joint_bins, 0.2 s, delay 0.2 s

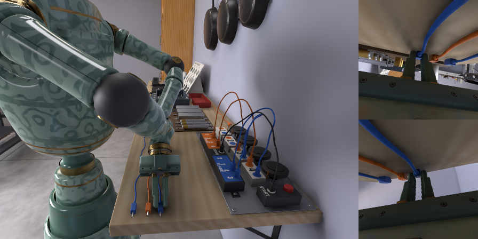R joints 74 18 -120 98 110 -143 48, 380 -233 838, 16 -77 -62, 98 21 -1, 12. L joints 76 9 -124 96 131 -135 71, 291 191 835, -15 77 -62, -98 -20 -1, 12. Torso joints 370. Base. Camera 462 -630 1214, -9 93 -34, 99 11 3

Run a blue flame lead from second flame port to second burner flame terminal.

140 130 127 139 138 128 133 0 140 132 129 141 134 130 129 0 128 128 128 128
